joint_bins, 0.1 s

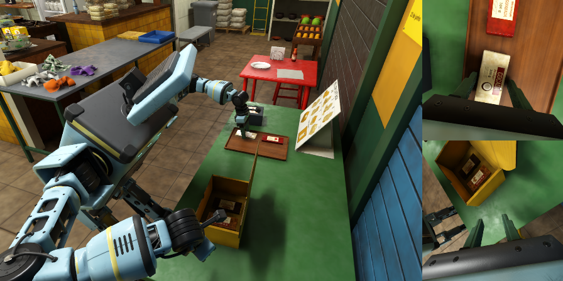R joints 144 66 -103 108 122 -76 -22, 478 -265 160, -2 46 -89, 88 -41 -23, 40. L joints 139 94 -113 106 85 -71 10, 439 545 25, 23 -2 -97, -5 -100 1, 68. Torso joints 316. Base. Camera 643 -661 810, -26 78 -57, 94 33 1

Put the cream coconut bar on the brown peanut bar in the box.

128 128 128 128 128 128 128 93 128 128 128 128 128 128 128 115 128 128 128 128
